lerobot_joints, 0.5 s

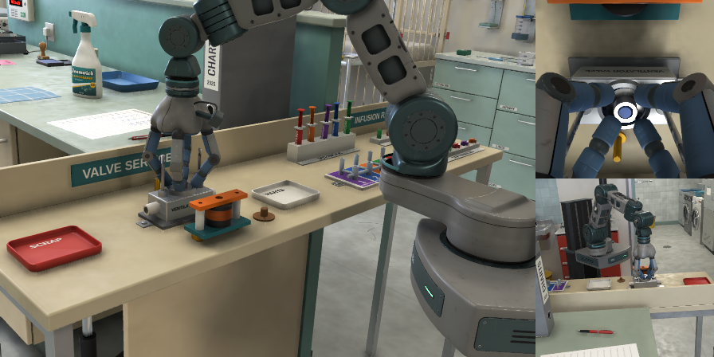R joints 49 -43 26 92 0 62 -7, 583 -174 74, 0 0 -100, 100 1 0, 34, tips 0 -27 157, 26 0 156, 0 26 157, -18 0 154. Torso joints 588. Base. Camera 437 852 439, -1 -94 -33, -100 -1 6
{"j1.pos": 49.3, "j2.pos": -42.7, "j3.pos": 26.4, "j4.pos": 91.8, "j5.pos": 0.2, "j6.pos": 62.0, "j7.pos": -7.1, "grip.pos": 21, "thumb_x.pos": 0.0, "thumb_y.pos": -26.6, "thumb_z.pos": 156.7, "index_x.pos": 25.5, "index_y.pos": 0.0, "index_z.pos": 156.3, "middle_x.pos": 0.0, "middle_y.pos": 26.2, "middle_z.pos": 156.5, "ring_x.pos": -18.5, "ring_y.pos": 0.0, "ring_z.pos": 154.0, "t1.pos": 588.2, "forward.pos": 0.0, "left.pos": 0.0, "turn_left.pos": 0.0}

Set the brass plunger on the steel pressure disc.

{"j1.pos": 46.1, "j2.pos": -36.1, "j3.pos": 25.9, "j4.pos": 78.8, "j5.pos": 0.2, "j6.pos": 75.5, "j7.pos": -10.6, "grip.pos": 16, "thumb_x.pos": 0.0, "thumb_y.pos": -23.2, "thumb_z.pos": 157.4, "index_x.pos": 21.9, "index_y.pos": 0.0, "index_z.pos": 157.0, "middle_x.pos": 0.0, "middle_y.pos": 21.9, "middle_z.pos": 157.2, "ring_x.pos": -21.7, "ring_y.pos": 0.0, "ring_z.pos": 157.7, "t1.pos": 588.2, "forward.pos": 0.0, "left.pos": 0.0, "turn_left.pos": 0.0}
